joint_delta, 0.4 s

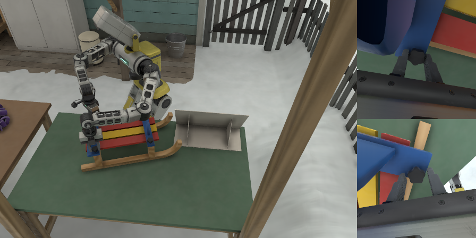R joints 92 -15 -92 59 -87 89 71, 434 142 166, 0 0 -100, 4 -100 0, 44. L joints 77 47 -66 68 76 -100 84, 540 361 164, 0 0 -100, -91 40 0, 32. Torso joints 333. Base. Camera 824 1370 1318, -47 -55 -69, -77 64 2

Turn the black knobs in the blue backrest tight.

R497502502504496500113505 L498502501502499501427515 B500500500
